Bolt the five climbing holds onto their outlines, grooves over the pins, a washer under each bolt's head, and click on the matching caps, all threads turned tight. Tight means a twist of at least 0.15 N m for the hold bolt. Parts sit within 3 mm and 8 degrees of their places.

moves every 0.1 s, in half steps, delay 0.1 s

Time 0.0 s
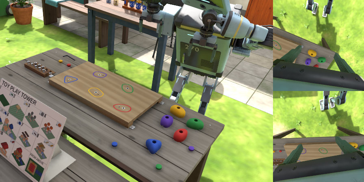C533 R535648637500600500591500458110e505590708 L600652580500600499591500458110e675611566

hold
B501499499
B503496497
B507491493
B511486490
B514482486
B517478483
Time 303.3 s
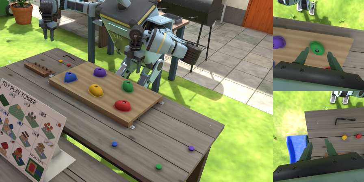C533 R372693687499600500590500456042e373650763 L514683589500600499575499434061e588650586

B505515493
B506520491
B507524489
B508528488
B509531486
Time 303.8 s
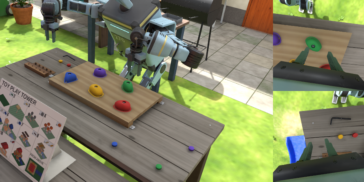C533 R377693682499600500588500453042e381650758 L515683579500600499573499431061e589650574

B510534485
B511536484
B512537483
B512537483
B511537483
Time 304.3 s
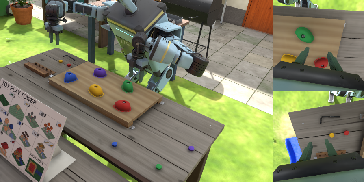C533 R386693673499600500585500448042e394650749 L517683562500600499568499427061e591650552

B510535484
B510533485
B510531486
R498500501 B509528487
B507524489
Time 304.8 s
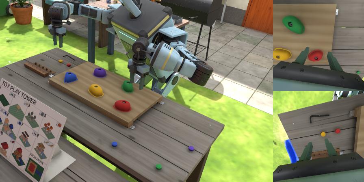C533 R392693665499600500583500444042e404650741 L518683547500600499565499424061e591650536

B505520491
B504515493
B503510495
hold
hold
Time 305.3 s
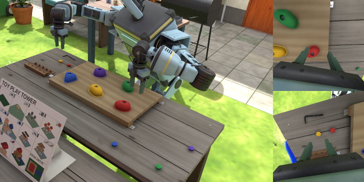C533 R396692661499600500581501441042e410650736 L519683540500600499563500422061e591650524

hold
hold
hold
R499542498
R499582498
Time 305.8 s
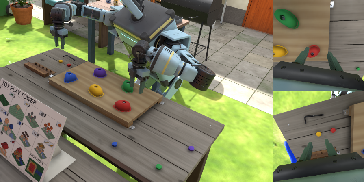C533 R396693661499600500581500441042e410650736 L518683540500600499563499422061e591650525

R500588500
R501566497
R501544497
R499526498
R500512500
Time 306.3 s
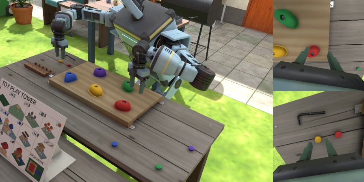C533 R396712661500600500581500441042e410656737 L518683540500600499563499422061e591650525

hold
hold
hold
R499512503499500498500
R499526503
R499530503
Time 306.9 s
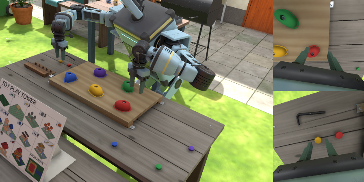C533 R396713661500600499581500442042e410657737 L518683540500600499563499422061e591650525

R500522500
hold
R500504500500500500473
hold
R500500500
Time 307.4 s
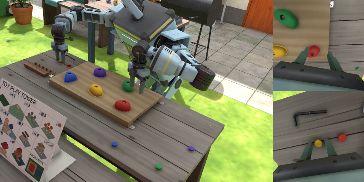C533 R396718661500600499581499441034e410658737 L518683540500600499563499422061e591650525

hold
R500490500
R503446497e498476501
R508402488
R528394461
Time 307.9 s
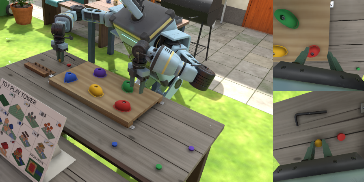C533 R396713661500600499581499441024e410656737 L518683540500600499563499422061e591650525

R549414432
R562438411
R568458405500500500500
R570478400e481484396
R573492396e489484388
